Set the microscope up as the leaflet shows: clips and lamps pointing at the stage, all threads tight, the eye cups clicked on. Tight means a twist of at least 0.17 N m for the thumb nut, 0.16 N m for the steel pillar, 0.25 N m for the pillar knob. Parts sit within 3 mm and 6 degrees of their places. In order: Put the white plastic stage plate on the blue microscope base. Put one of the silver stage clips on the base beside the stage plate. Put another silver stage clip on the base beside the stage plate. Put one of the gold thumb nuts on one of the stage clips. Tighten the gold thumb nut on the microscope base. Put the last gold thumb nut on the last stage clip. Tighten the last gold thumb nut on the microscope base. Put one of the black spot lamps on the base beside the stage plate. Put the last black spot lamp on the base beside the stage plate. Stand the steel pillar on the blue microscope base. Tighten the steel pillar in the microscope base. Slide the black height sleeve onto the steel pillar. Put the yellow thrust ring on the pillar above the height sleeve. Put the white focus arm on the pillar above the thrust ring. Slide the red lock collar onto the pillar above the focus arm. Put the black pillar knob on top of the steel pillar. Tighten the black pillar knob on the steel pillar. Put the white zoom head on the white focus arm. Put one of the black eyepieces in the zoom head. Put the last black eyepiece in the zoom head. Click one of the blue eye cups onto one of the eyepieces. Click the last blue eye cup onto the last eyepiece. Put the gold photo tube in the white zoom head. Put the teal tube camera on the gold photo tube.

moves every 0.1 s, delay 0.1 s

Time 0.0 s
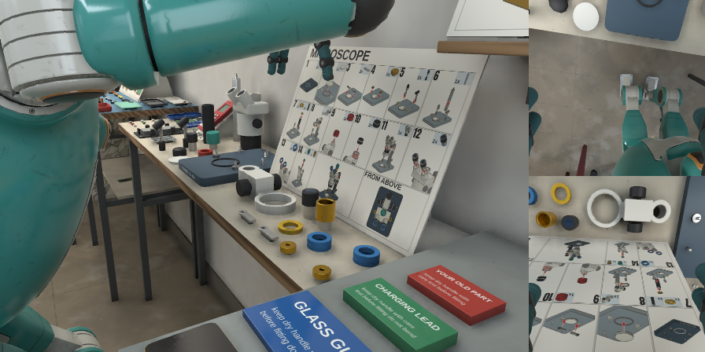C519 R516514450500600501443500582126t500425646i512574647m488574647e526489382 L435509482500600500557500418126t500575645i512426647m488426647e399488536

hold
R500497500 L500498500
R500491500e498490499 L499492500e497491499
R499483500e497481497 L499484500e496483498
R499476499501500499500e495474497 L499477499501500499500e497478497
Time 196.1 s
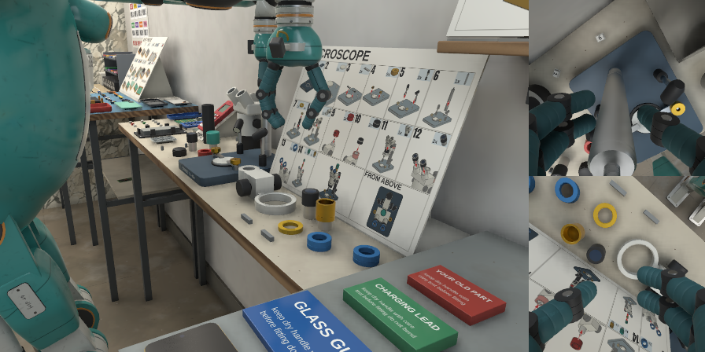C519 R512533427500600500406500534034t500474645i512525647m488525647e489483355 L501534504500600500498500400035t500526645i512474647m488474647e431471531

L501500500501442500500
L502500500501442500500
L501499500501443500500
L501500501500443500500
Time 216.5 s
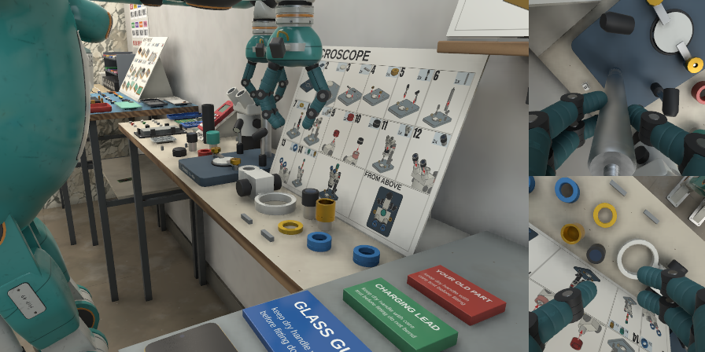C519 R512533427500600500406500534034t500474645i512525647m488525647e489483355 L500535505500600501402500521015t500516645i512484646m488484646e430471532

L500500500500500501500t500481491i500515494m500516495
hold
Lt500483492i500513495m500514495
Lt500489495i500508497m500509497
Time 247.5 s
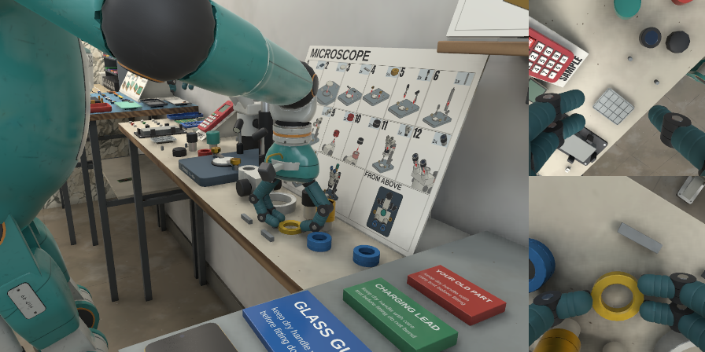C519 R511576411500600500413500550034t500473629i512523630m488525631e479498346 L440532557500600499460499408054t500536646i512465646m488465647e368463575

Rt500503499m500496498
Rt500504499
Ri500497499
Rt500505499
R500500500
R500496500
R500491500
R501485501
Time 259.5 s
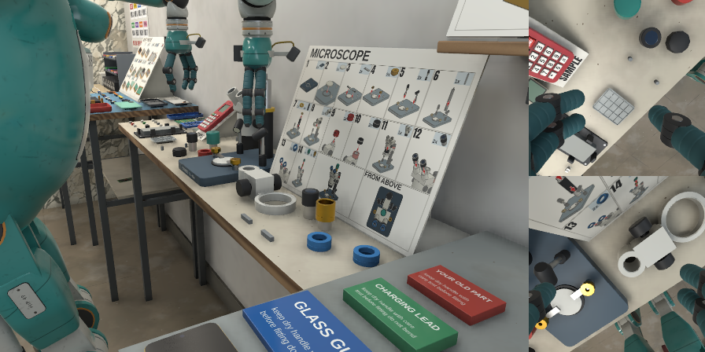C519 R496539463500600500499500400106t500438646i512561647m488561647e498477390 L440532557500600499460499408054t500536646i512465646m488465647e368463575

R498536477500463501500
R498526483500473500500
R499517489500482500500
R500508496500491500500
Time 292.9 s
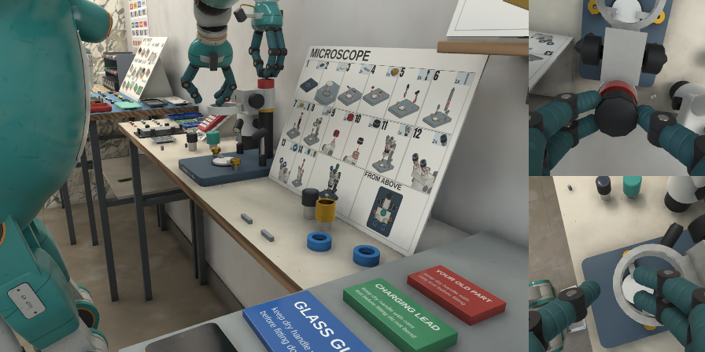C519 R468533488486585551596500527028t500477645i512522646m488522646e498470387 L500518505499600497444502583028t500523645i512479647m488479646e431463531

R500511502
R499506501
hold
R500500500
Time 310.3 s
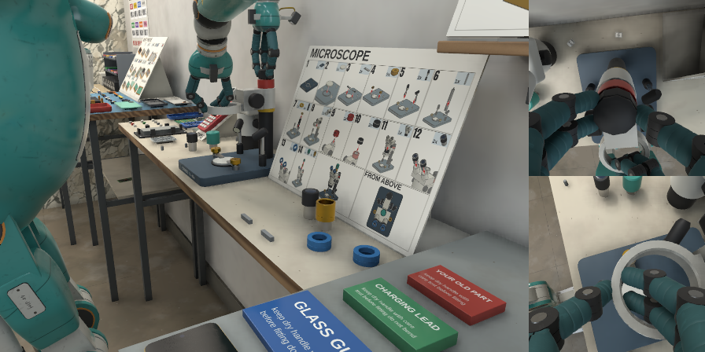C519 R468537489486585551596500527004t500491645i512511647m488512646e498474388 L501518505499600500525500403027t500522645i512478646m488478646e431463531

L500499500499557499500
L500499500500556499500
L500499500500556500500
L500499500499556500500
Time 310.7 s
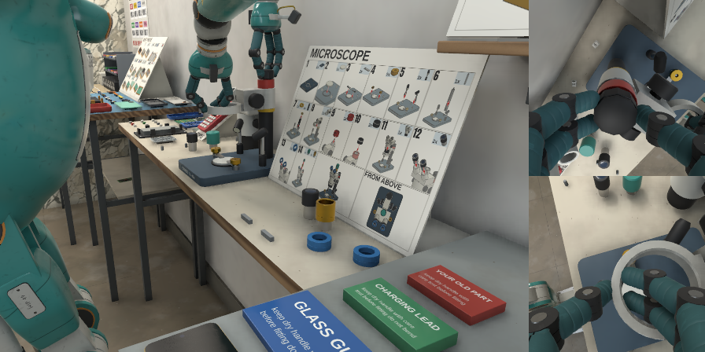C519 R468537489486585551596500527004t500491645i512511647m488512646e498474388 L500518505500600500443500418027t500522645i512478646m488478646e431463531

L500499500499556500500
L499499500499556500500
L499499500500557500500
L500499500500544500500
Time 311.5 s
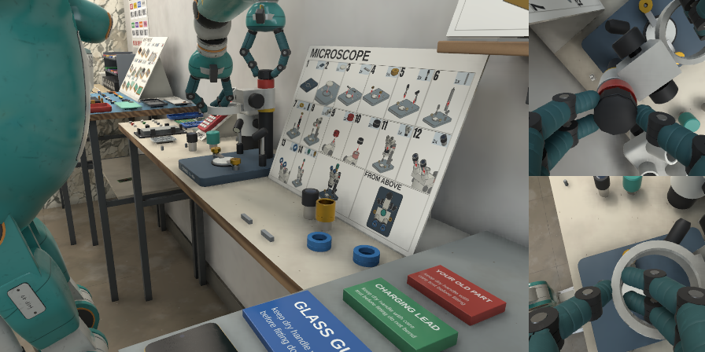C519 R468537489486585551596500527004t500491645i512512647m488512646e498474388 L500518505500600500402500519027t500522645i512478646m488478646e430463532

Rt500509496 Lt500489497i500508498m500508498
Lt500501500i500501500m500501500
Lt500501500i500499500m500499500
Lt500502500i500497500m500497500
Lt500503500i500496500m500496500
Lt500507500i500492500m500492500
Lt500507500m500492500
Li500496500m500495500
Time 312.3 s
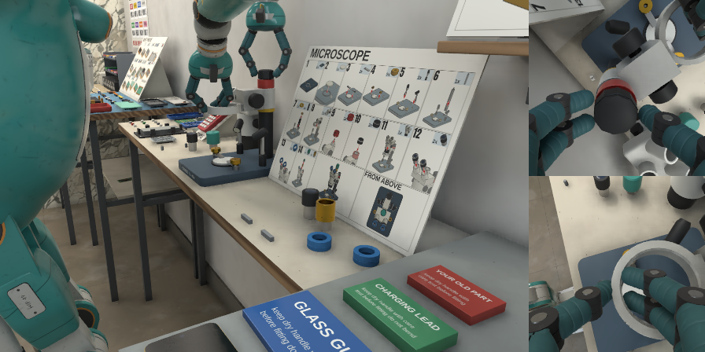C519 R468537489486585551596500527004t500490645i512512647m488512646e498474388 L500518505500600500402500519041t500529646i512471647m488472647e430463532

hold
Rt500510495
Rt500511494i500490496m500490495 L499500500500487500500
Rt500513494i500488496m500489495 L500500499500464500500
Rm500488495 L500500499500449500500
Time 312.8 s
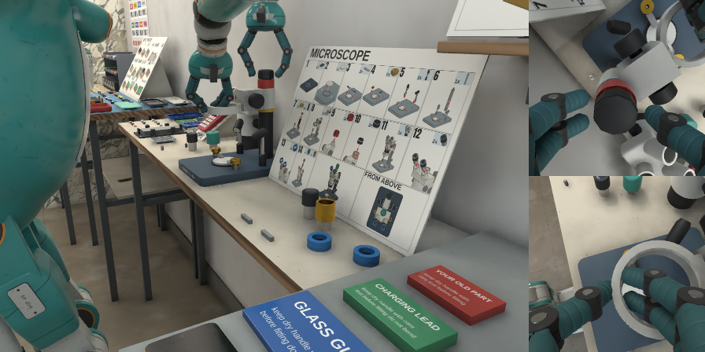C519 R468537489486585551596500527004t500490645i512512647m488512646e498474388 L500518505500600500401500511047t500532646i512469647m488468647e430463532

Ri500488495 L500499499500445500500
L500499500500444500500
L500500500500444500500
L501500500500444500500
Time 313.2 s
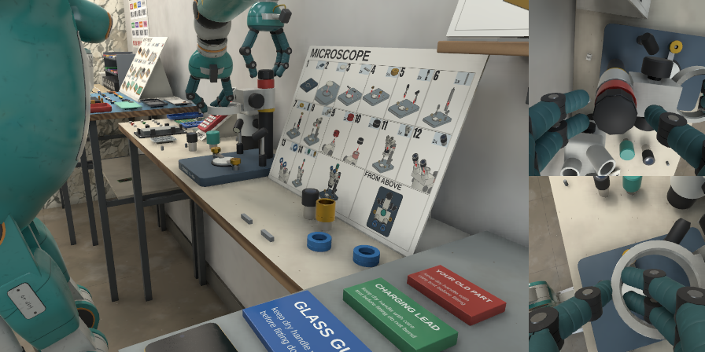C519 R468537489486585551596500527004t500490645i512511647m488512646e498474388 L500518505500600500424500436047t500532646i512469647m488468647e431463532

L501499499500444500500
L501500499501444500500
L501500500501444500500
L501500500500444500500e500503498
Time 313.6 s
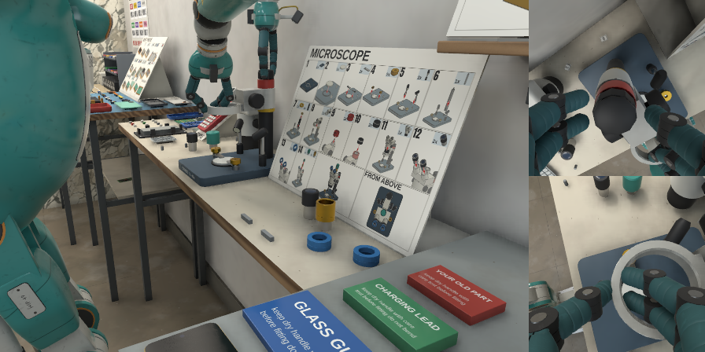C519 R468537489486585551596500527004t500490645i512511647m488512646e498474388 L501518504500600500499500400047t500532646i512469647m488468647e431463531

L500500501500444500500
L500500501500444500500
L500500500500444500500
L500500500500444500500
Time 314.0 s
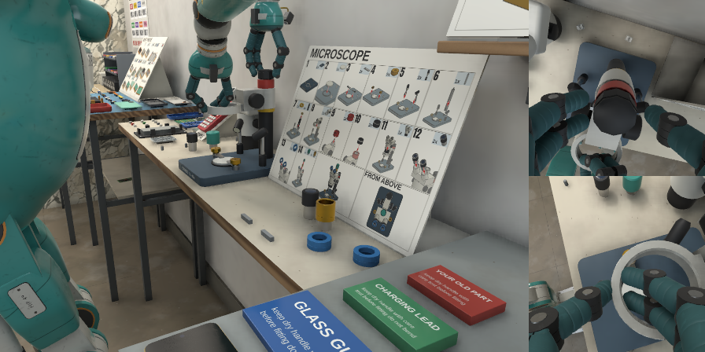C519 R468537489486585551596500527004t500490645i512511647m488512646e498473388 L501518505500600500575500433047t500532646i512469647m488468647e431463531

L500500501500444500500
L500500501500444500500
L500499501501443501500
L500499501501444501500
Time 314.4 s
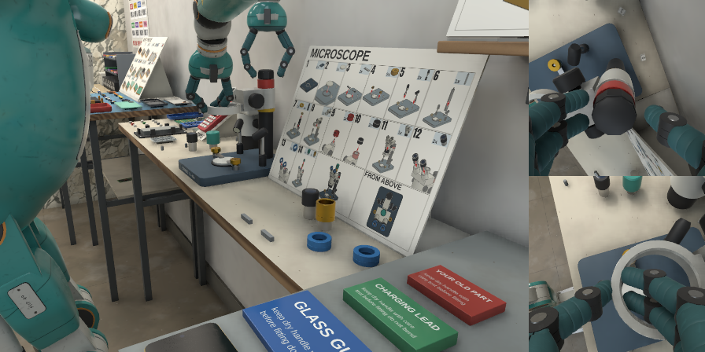C519 R468537489486585551596500527004t500490645i512511647m488512646e498473388 L501518505500600500599500513047t500532646i512469647m488468647e431463531

L499500500500444500500
L499500501500444500500
L499500501500444500500
L499500500500456500500
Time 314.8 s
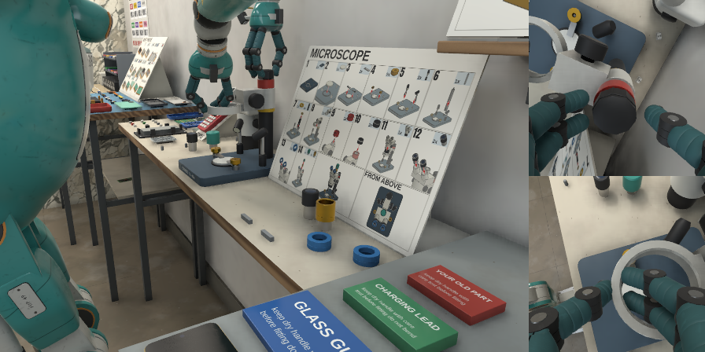C519 R468537489486585551596500527004t500490645i512511647m488512646e498473388 L501518505499600500555500583047t500532646i512469647m488468647e431462531

L499500500500479500500
Lt500495500i500506500m500506500
hold
Lt500495500
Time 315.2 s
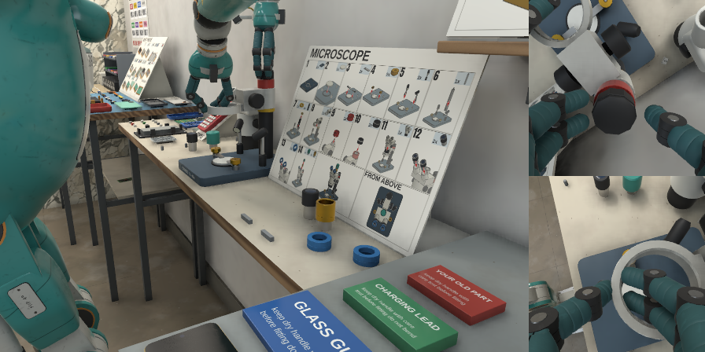C519 R468537489486585551596500527004t500490645i512511647m488512646e498473388 L501518505500600500518500598046t500532646i512469647m488469647e431462531

Lt500494500i500506500m500506500
Lt500495500i500506500m500506500
Lt500495500i500502500m500506500
Lt500494500i500500499m500500499
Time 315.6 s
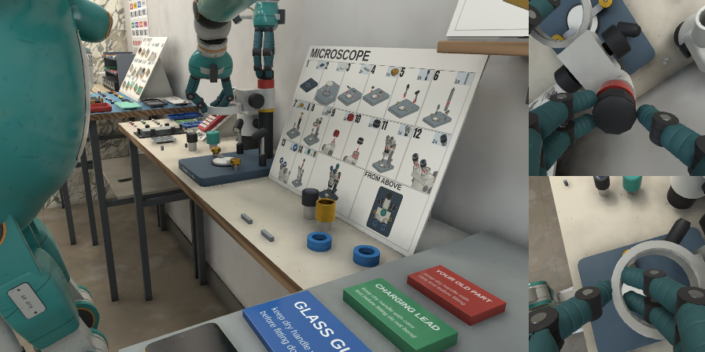C519 R468537489486585551596500527004t500491645i512511647m488512646e498473388 L501518505500600500518501598032t500525646i512476647m488475647e431462531

Lt500492498i500507498m500507498
Lt500485494i500514495m500513495
L500500500t500479490i500520493m500520493
L500500500500513500500t500480491i500519494
L500499500500536500500
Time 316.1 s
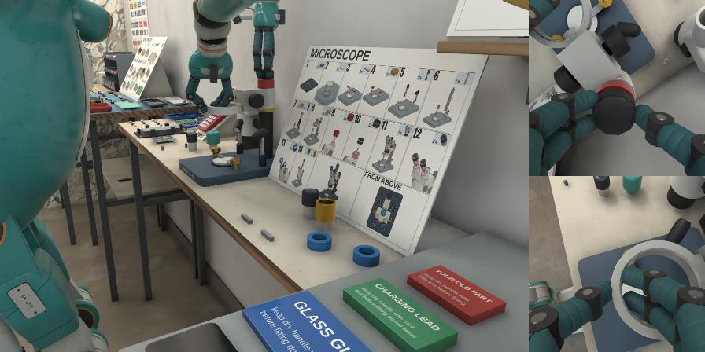C519 R468537489486585551596500527004t500491645i512511647m488512646e498473388 L501518505500600500521501598028t500521645i512477646m488477646e431462531

L501499500500551500500
L501499499500555500500m500518494
L500499499500556499500
L500499499500557499500
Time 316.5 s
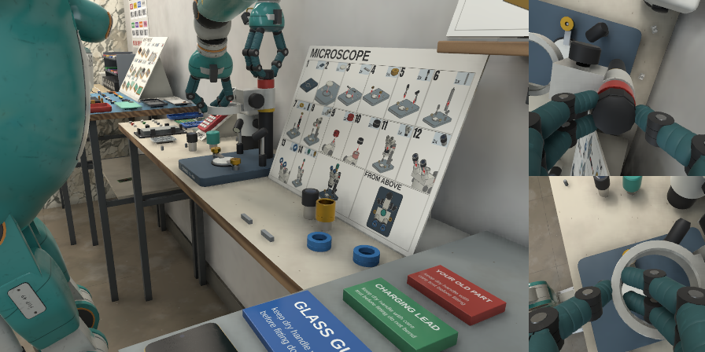C519 R468537489486585551596500527004t500491645i512511647m488512646e498473388 L501518505499600500582501557027t500522645i512477646m488477646e431462530

Rt500511495i500490496m500490496 L500499500500556500500
Rt500509496i500492497m500492497 L500499499500556500500
Rt500510496i500491497 L500499499500556500500
Rt500509496 L500499500499556500500
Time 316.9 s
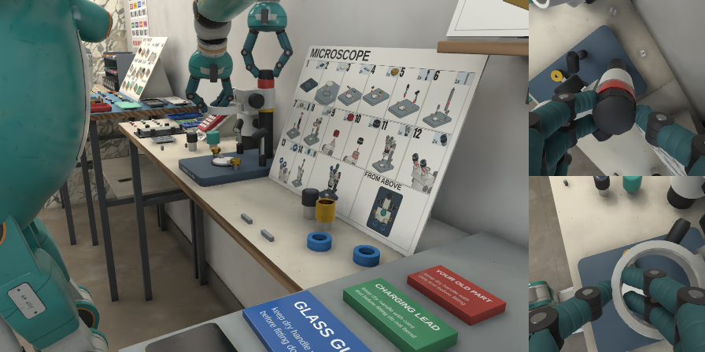C519 R468537489486585551596500527004t500490645i512512647m488512646e498473388 L501518505499600500597501475027t500522645i512477646m488477646e431463530

L500499500499557499500
Rt500511495i500490496m500490496 L499499500500556499500
Rt500512494i500489496m500489495 L499499500500556500500
Rt500514493i500488495m500488494 L500499500499556500500
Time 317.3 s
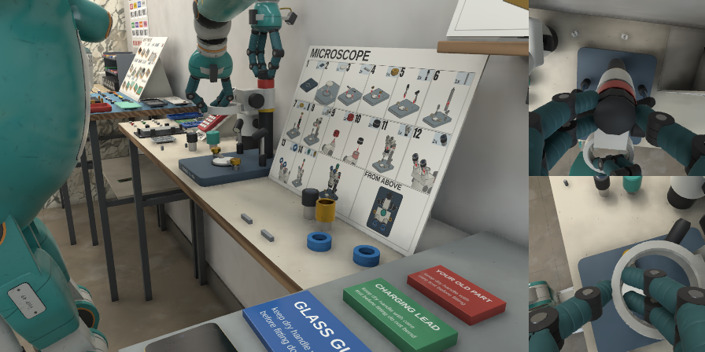C519 R468537489486585551596500527004t500490645i512512647m488512646e498473388 L501518505500600500544500410027t500522645i512478646m488478646e431463531

Rt500512494i500489496m500489495 L500499500499556500500
Rt500510495i500490496m500491496 L499499500499557500500
Rt500512495i500489496m500490496 L499499500499556500500
Rt500513493i500488495m500488495 L499499500499556500500
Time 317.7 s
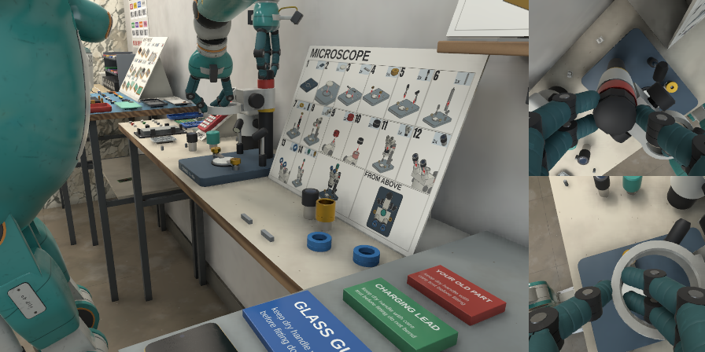C519 R468537489486585551596500527004t500490645i512512647m488512646e498473388 L500518505500600500461500408027t500522645i512478646m488478646e431463531

Rt500509496i500491497m500492497 L499499500500557500500
L499499500500557500500
L500499501499556500500
L500499501499556500500
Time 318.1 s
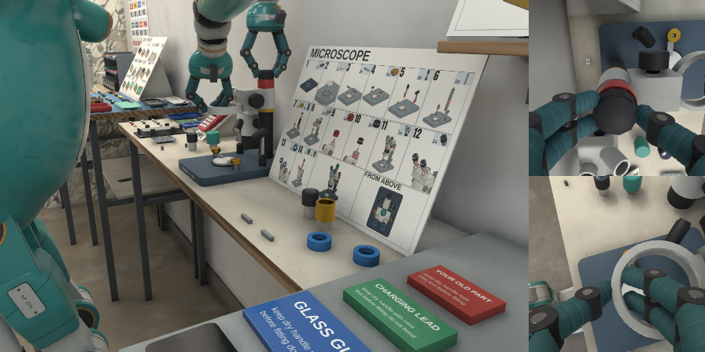C519 R468537489486585551596500527004t500490645i512512647m488512646e498473388 L500518505500600500405500470027t500522645i512478646m488478646e430463531

Rt500510496m500491496 L500499501500543500500
Rt500511495i500490496m500490496 L500499500500521501500
Rt500513494i500488496m500489495
Rt500511495i500490496m500490496
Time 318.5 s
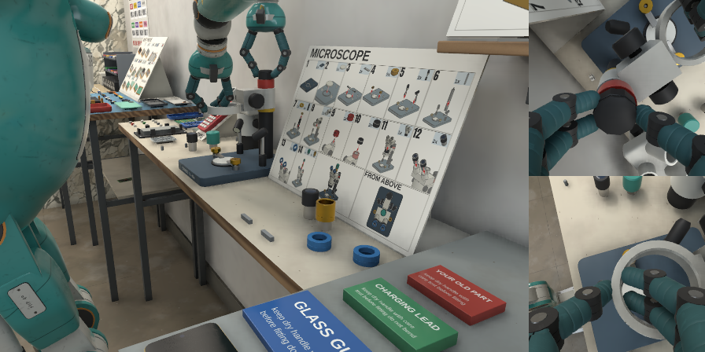C519 R468537489486585551596500527004t500490645i512512647m488512646e498473388 L500518505500600500402500519027t500522645i512478646m488478646e430463531

Rt500509496i500491497m500491496 L499499500
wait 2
L500499500500500500500t500489497i500509498m500509498
Lt500499500i500501500m500501500
Lt500501500i500498500m500498500
Lt500502500i500497500m500497500
Lt500503500i500496500m500496500
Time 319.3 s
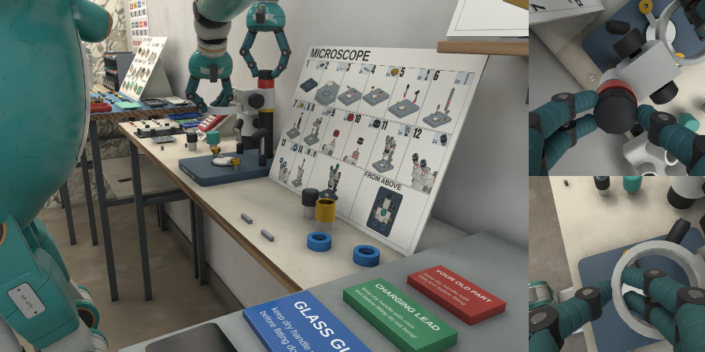C519 R468537489486585551596500527004t500490645i512512647m488512646e498473388 L500518505500600500402500519032t500525646i512476647m488476647e430463531

Lt500508500i500492500m500492500
L499500500m500494500
Rt500511495i500490496m500490496
Rt500512494i500489496m500489495 Li500498500
Rt500514494i500488496m500488495 L500500500
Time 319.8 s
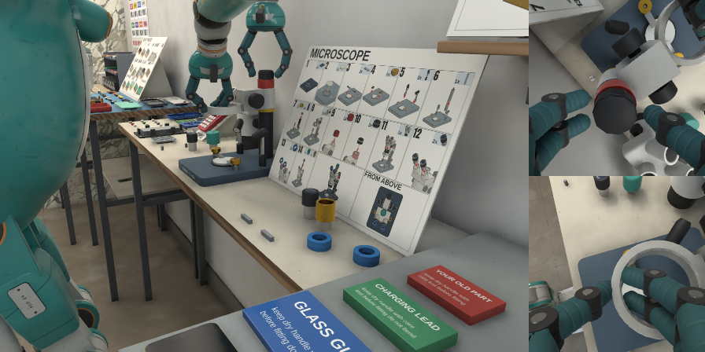C519 R468537489486585551596500527004t500490645i512512647m488512646e498473388 L500518505500600500402500519047t500532646i512468647m488469647e430463532

L500500500500488500500
L500500499500467500500
Ri500488495 L500500499500452500500
Rt500509496i500491497m500491497 L500499499501447500500
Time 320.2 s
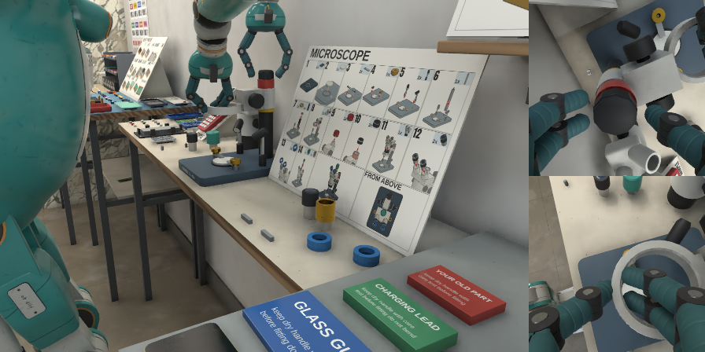C519 R468537489486585551596500527004t500491645i512512647m488512646e498473388 L500518505500600499401500486047t500533646i512468647m488469647e430463531

L500499499501447500500
Rm500491496 L500499499500447500500
L501500500500447500500
L501500500500447500500
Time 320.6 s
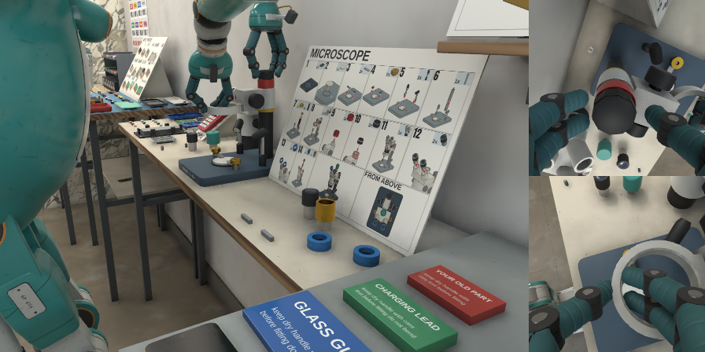C519 R468537489486585551596500527004t500491645i512512647m488512646e498473388 L500518504500600500442500418047t500533646i512468647m488469647e431463531

L501500499500447500500e501503500
L501499500501447500500
L501500500501448500500
Rt500510495i500490496m500490496 L501499500500447500500
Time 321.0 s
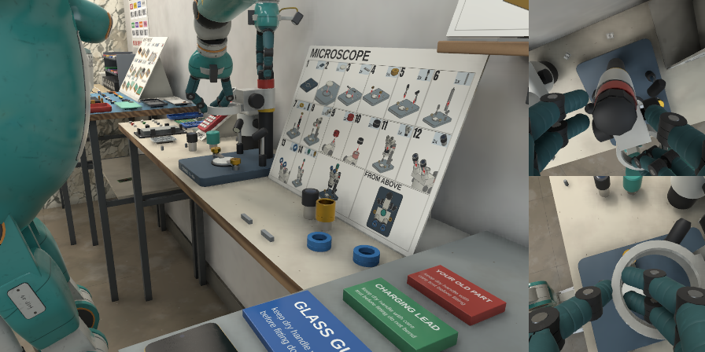C519 R468537489486585551596500527004t500491645i512512647m488512646e498474388 L501518504500600500519500402047t500533646i512468647m488469647e431464531

Rt500509496i500491497m500491497 L500500500500447500500
L500500501501447500500
Rm500491496 L500500501501447500500
L500500500500447500500
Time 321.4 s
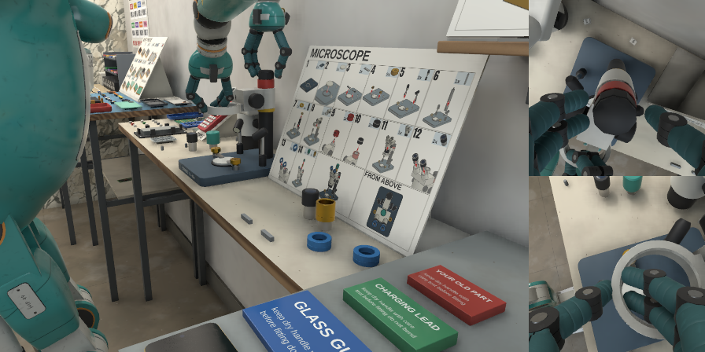C519 R468537489486585551596500527004t500490645i512512647m488512646e498474388 L501518505500600500585500447047t500533646i512468647m488469647e431463531

L500500501500447500500
L500500501500446500500
L500500501500447500500
L500500501501447500500
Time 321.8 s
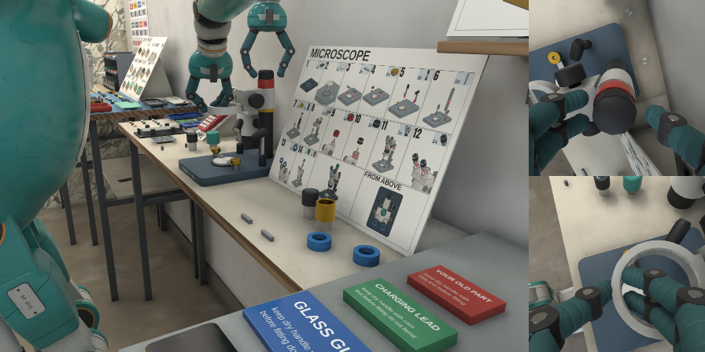C519 R468537489486585551596500527004t500490645i512512647m488512646e498474388 L501518505500600500597500525047t500533646i512468647m488469647e431463531

L500500501501447500500
L499500500500447500500
L499500500500460500500
L499500500500481500500
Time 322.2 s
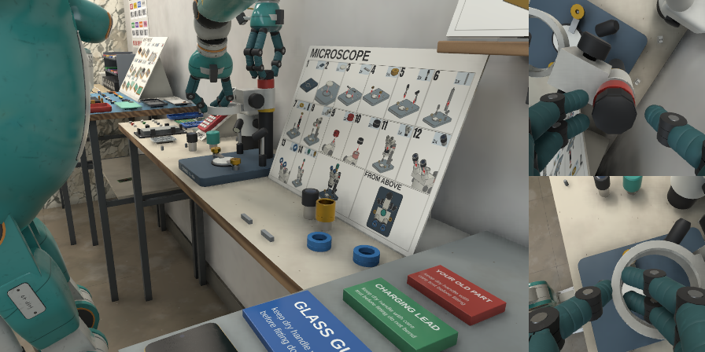C519 R468537489486585551596500527004t500490645i512512647m488512646e498474388 L501518505500600500551500586047t500533646i512468647m488469647e431462531

Rt500510495i500490496 L500500500t500494500i500505500m500505500
hold
Li500505500m500505500
Lt500494500i500505500m500505500
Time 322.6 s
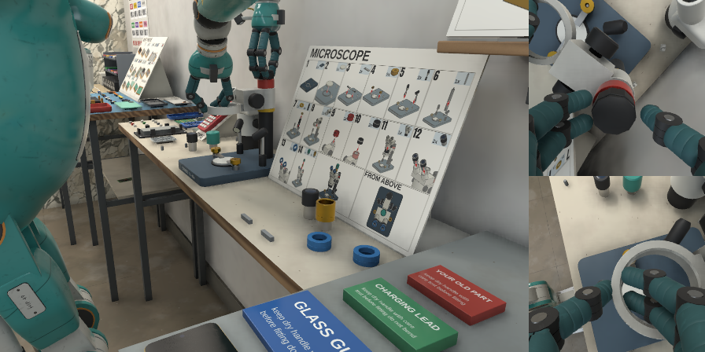C519 R468537489486585551596500527004t500490645i512511647m488512646e498474388 L501518505500600500543500590039t500528646i512472647m488473647e431462531

Lt500494500i500505500m500505500
Lt500494500i500505500m500505500
Lt500499500i500505500m500501500
Lt500494498i500504499m500504499
Lt500486495i500509497m500510497
Rt500511495m500490496 Lt500478491i500515494m500516494
Rt500513494i500488495m500489495 L500499500500512500500t500477490i500516494m500517494
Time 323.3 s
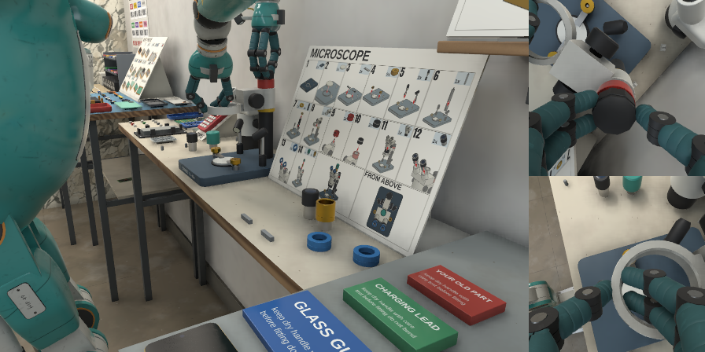C519 R468537489486585551596500527004t500490645i512511647m488512646e498474388 L501518505500600500543500590030t500523646i512477647m488476647e431462531

Rt500511495i500490496m500490496 L500499500500533500500t500478491i500516495m500518494
Rt500513494i500488495m500489495 L501499499500548500500i500516495
Rt500509496i500491497m500492496 L500499499500553500500
L500499499500553500500
